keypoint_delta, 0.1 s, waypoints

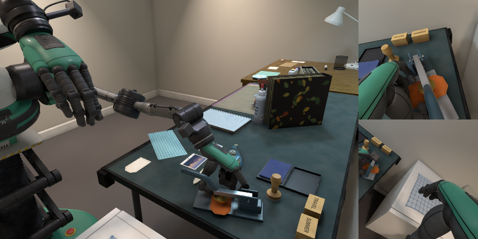R -195 151 414, 0 100 0, 80 0 -60, 96, tips 15 -12 123, 21 106 124, 4 106 125, -13 107 122, -28 104 102. L 91 421 473, -10 94 -32, -97 -2 26, 27, tips 17 -19 107, 16 -76 108, 6 -45 63, -10 -43 55, -22 -42 51. Camera 429, -1 40 92, 100 3 0

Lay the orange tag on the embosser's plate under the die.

R500500500 L500503500515500495486499503t500490497i502511497m500500500r500500500l500500500
